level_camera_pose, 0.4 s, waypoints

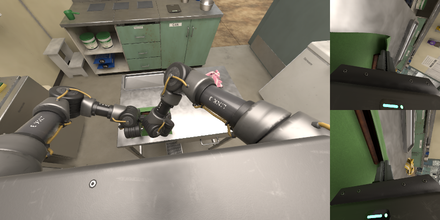R -19 658 377, -9 60 80, -7 -80 59, 2. L -171 658 360, -9 59 80, -7 -80 59, 2. Base. Head -7 60. Camera 1538, 0 87 50, 100 0 0
R495664344491560580493420559002 L457665340491559580493420559002 B500500500 E500500

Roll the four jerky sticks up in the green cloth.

R496665343491562578493421561001 L458665338490561578493421561001
